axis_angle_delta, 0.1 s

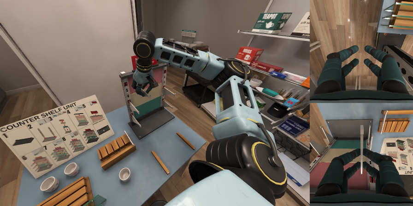R 483 -283 1102, 27 -6 -96, 7 100 -4, 0, tips 19 -6 130, 19 8 130, -19 7 131, -19 -6 130. L 204 500 983, 0 0 -100, 0 -100 0, 12, tips 19 15 131, 19 -14 131, -19 -14 131, -19 14 131. Base. Head -40 40. Camera 117 -54 1385, 59 -49 -64, -64 -77 0

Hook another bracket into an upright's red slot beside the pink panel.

right position: -0.1 -7.1 1.1; rotation: -0.65 0.19 -0.73 0.3; thumb: 0.0 2.0 -1.2; index: 0.0 -3.1 -2.1; middle: 0.0 -3.1 -2.1; ring: 0.0 3.0 -2.0
left position: 0.0 0.0 0.0; gripper: 1.3; thumb: 0.0 0.0 0.0; index: 0.0 0.0 0.0; middle: 0.0 0.0 0.0; ring: 0.0 0.0 0.0
base: 0.0 0.0 0.0
